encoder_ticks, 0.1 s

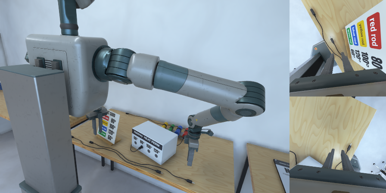R joints 62 75 -109 111 -118 52 -58, 390 -481 87, 0 0 -100, -97 -26 0, 28. L joints 62 35 -113 132 -134 79 -2, 324 142 114, 0 0 -100, 95 -30 0, 30. Torso joints 925. Base. Camera -420 -574 739, 84 42 -33, 46 -89 5
2759,2903,813,3313,704,2640,1393,28,2757,2451,761,3552,526,2950,2027,30,925,0,0,2048

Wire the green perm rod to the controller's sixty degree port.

2720,2948,808,3339,665,2608,1517,28,2727,2526,764,3553,489,2924,2108,31,923,0,0,2048
